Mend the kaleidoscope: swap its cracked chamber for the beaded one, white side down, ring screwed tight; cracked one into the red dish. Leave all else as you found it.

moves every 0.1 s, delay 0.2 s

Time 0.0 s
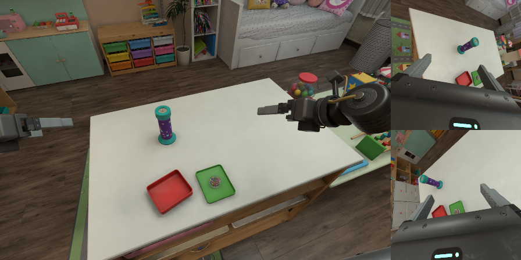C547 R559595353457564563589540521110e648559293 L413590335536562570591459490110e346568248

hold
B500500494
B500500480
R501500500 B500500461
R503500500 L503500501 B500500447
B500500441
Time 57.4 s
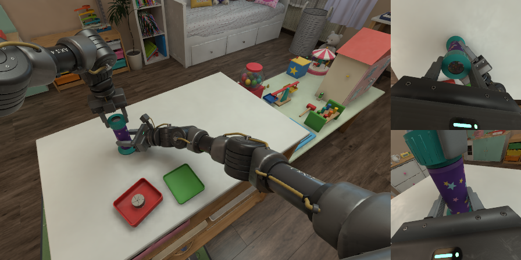C547 R426649377405524518519500598049e534605322 L430628376501600500599499510057e422542315

L500500501501556501500e500501500
L500500501501556501500e500500500
L499500500501556500500
L499500500501556500500e501500500
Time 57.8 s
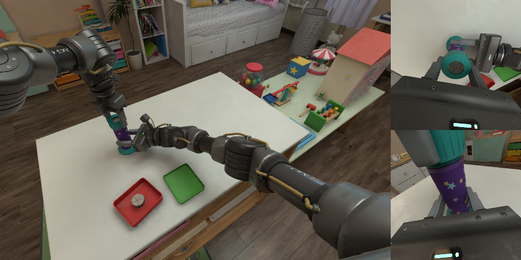C547 R426649377405524518519500598049e534605322 L430627376500600500577500436057e422542315

L500500501501556500500
L500500501501555500500e500495499
L501500500501553500500
L501500500501533500500
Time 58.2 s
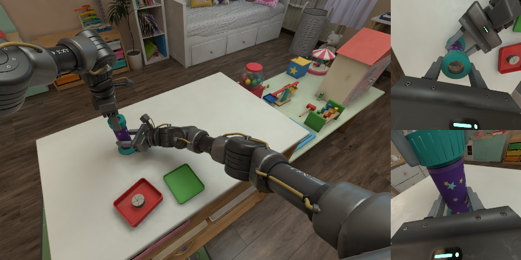C547 R426649377405525518518500598049e535605322 L430628376500600500517500401057e422540315

L500499500500513500500
hold
hold
L500500500501500500512
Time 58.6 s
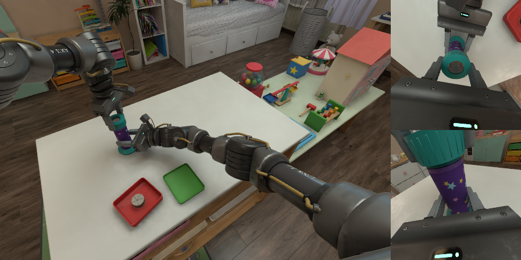C547 R426648377405524518518500598049e535605323 L430627376500600500477500403057e422538315

hold
hold
hold
L501500500500496500500
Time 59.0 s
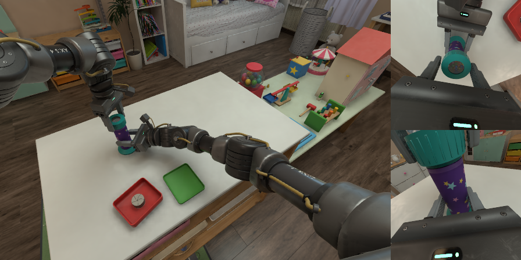C547 R426648377405524518518500598049e535605322 L430627376500600500477500403069e422538315

L501500500500477500500
L501500500500456500500
L500500500500446500500
L500500499500443500500
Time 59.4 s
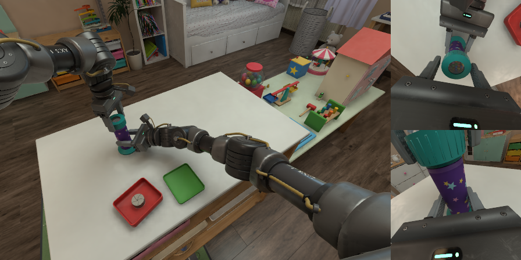C547 R426648377405524518518500598049e535605322 L430627377500600500498500400069e422540315

L500499499500443500500
L500500499500443500500
L500500500500443500500e504506501
L500500499499443500500e504502501
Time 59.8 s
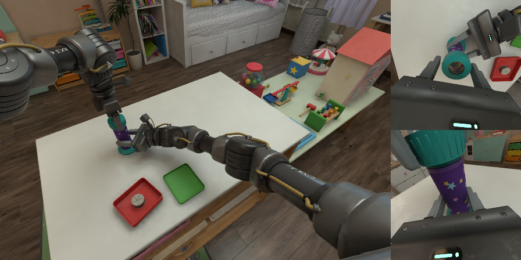C547 R426648377405524518518500598049e535605322 L430627376500600500572500430069e422545316

L500499500500443500500e502500500
L501500500500443500500e499498500
L500500500500443500500
L500499499500443500500e499502500
